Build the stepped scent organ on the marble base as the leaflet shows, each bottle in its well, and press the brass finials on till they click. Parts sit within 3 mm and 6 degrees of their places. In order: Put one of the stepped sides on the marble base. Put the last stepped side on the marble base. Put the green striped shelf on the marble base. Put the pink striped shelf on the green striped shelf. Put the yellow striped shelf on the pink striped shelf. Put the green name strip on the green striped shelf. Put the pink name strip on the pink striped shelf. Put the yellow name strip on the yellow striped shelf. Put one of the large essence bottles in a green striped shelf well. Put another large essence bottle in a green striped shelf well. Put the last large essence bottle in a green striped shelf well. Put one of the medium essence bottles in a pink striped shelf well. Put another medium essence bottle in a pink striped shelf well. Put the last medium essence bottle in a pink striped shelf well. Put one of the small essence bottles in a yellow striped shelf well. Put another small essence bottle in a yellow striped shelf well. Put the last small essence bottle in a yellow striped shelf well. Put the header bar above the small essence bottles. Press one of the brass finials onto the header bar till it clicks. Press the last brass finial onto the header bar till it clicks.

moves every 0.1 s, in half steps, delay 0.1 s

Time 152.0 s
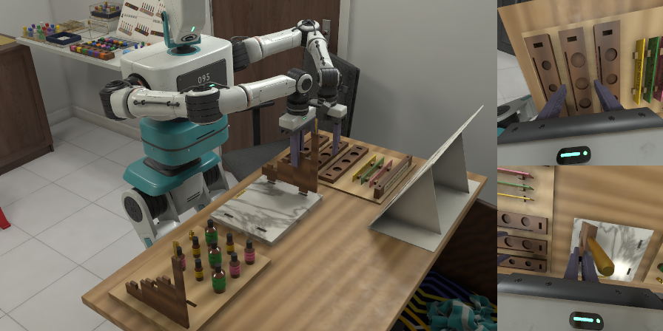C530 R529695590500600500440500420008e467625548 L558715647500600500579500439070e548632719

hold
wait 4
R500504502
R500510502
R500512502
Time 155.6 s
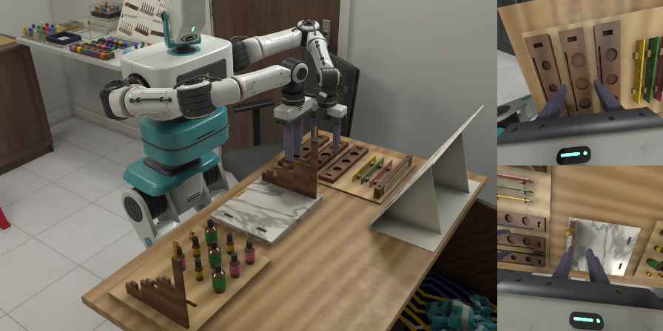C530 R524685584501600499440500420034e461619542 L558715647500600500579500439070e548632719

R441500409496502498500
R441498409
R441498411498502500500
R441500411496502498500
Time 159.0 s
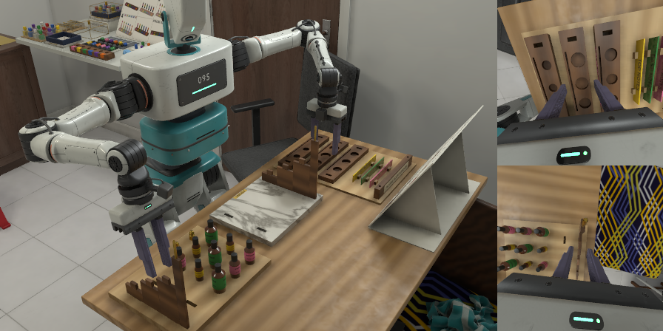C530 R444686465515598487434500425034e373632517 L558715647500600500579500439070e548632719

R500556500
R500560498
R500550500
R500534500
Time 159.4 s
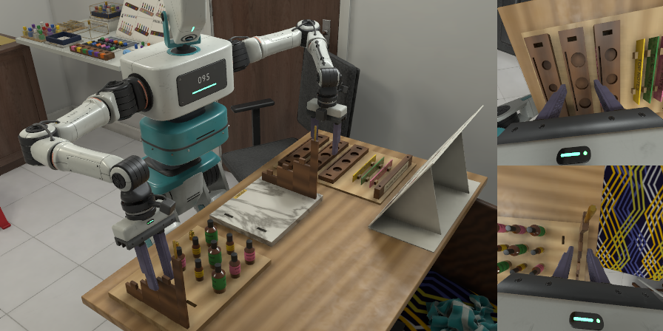C530 R444697465515598487434500425034e372634517 L558715647500600500579500439070e548632719

R500516500
hold
hold
R500498500500500500497
hold
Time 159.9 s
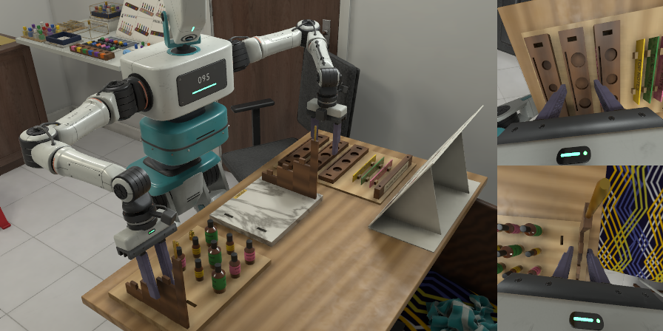C530 R444702465515598487434500425034e372635517 L558715647500600500579500439070e548632719

hold
hold
hold
R500500500500500500497
hold
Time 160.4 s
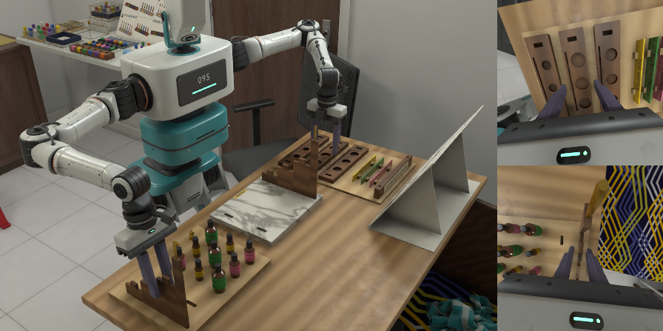C530 R444702465515598487434500425031e372635517 L558715647500600500579500439070e548632719

R500500500500500500497
hold
R500500500500500500497
hold
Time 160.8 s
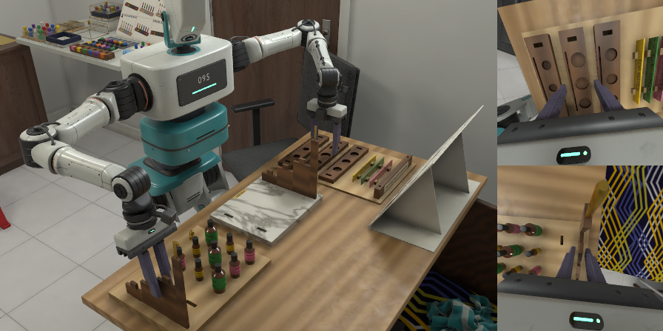C530 R444702465515598487434500425025e372635517 L558715647500600500579500439070e548632719

R500500500500500500497
hold
R500500500500500500497
hold
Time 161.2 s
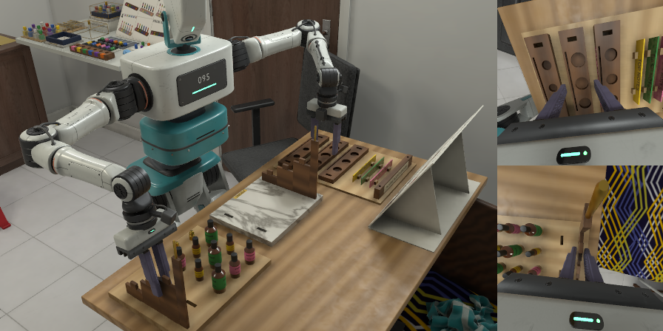C530 R444702465515598487434500425019e372635517 L558715647500600500579500439070e548632719

R500500500500500500497
hold
R500500500500500500497
hold
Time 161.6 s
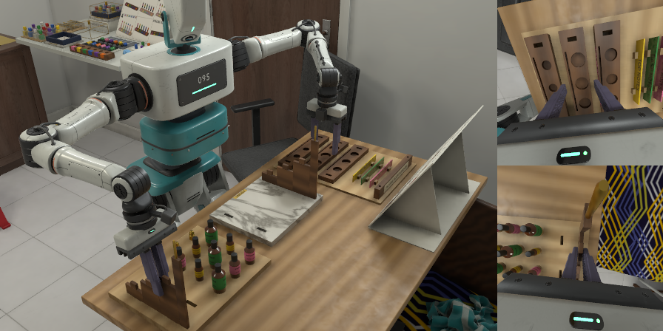C530 R444702465515598487434500425013e372635517 L558715647500600500579500439070e548632719

R500502500500500500497
hold
hold
hold
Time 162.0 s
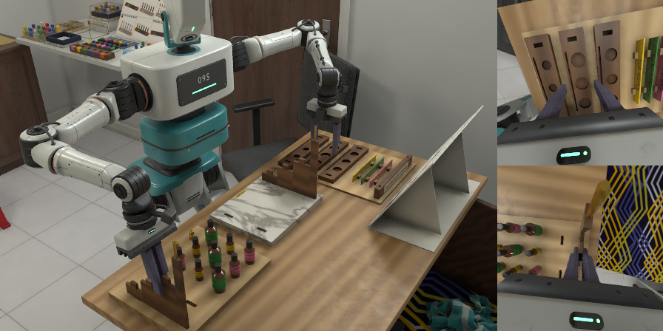C530 R444702465515598487435500424008e372635517 L558715647500600500579500439070e548632719

hold
R500490500
R500478500
R500468500
R500470500
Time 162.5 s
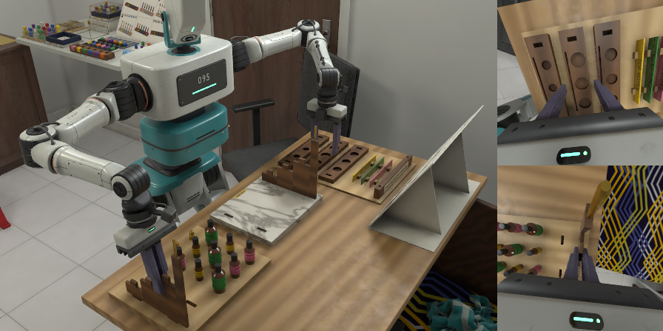C530 R444700465515598487436500424008e372635517 L558715647500600500579500439070e548632719

R500482500
hold
hold
hold
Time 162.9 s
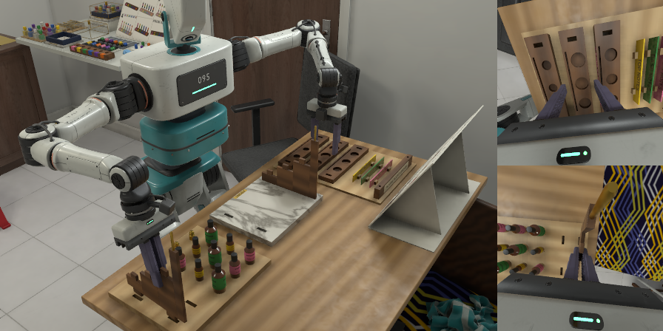C530 R444696465515598487435500424008e372634517 L558715647500600500579500439070e548632719

R500480500
R502460502
R510454517
R521458532e506484499
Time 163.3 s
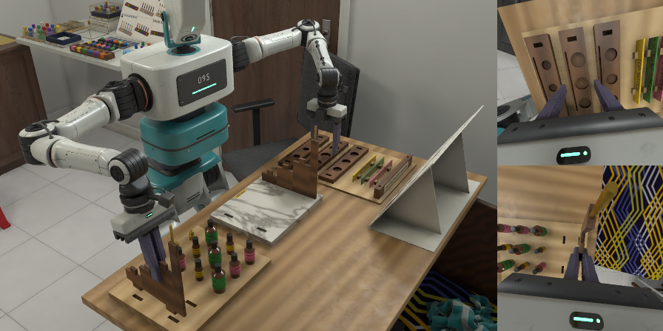C530 R444690466515598487434500425008e372633517 L558715647500600500579500439070e548632719

R534460554500498500500e510482497
R545460569e512482497
R548462578500498500500
R550462580502498500500
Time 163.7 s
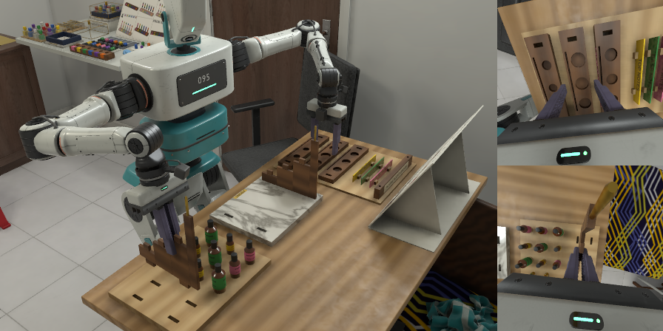C530 R452681478515598486435499424008e374630517 L558715647500600500579500439070e548632719

R551470582502498500500
R553482582
R555492584502498500500
R553498586502496500500
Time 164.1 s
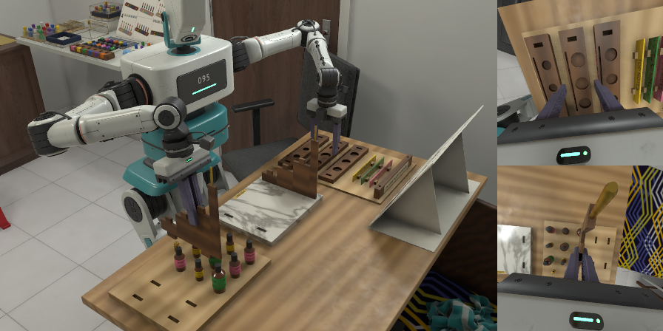C530 R464676497515598487436499423008e380627515 L558715647500600500579500439070e548632719

R553500586
R553500584500498498500e553480496
R555506584e557480496
R553514584502498500500e564482499
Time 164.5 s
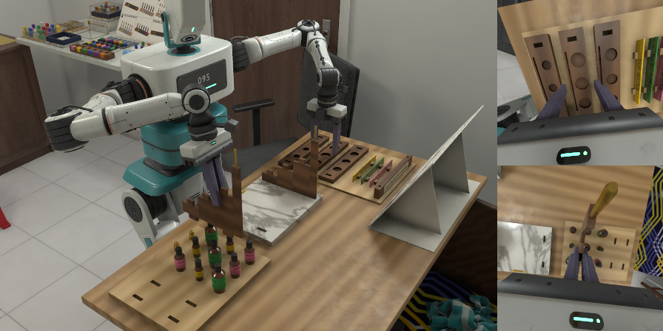C530 R476676515515598487437499422008e391623513 L558715647500600500579500439070e548632719

R549528582502496500500
R548540578
R546548573
R547548571500498500500
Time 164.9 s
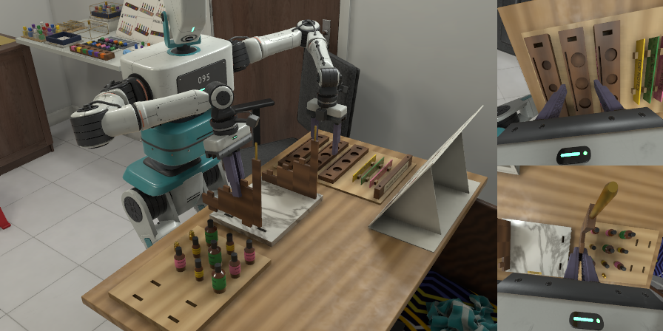C530 R488683533515598488438500421008e406621513 L558715647500600500579500439070e548632719

R539546563
R529540547502498498500
R515532526
R505522509
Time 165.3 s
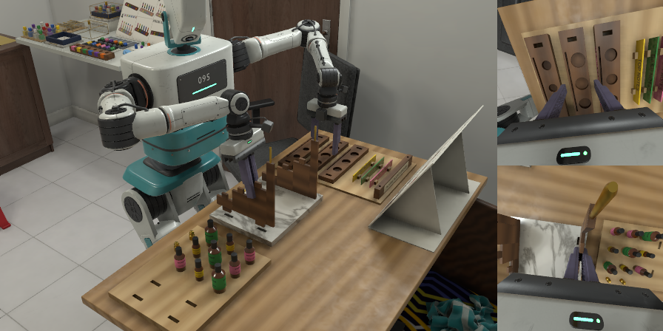C530 R496693545515598488439500420008e420624515 L558715647500600500579500439070e548632719

R502510502
hold
R500500500
hold
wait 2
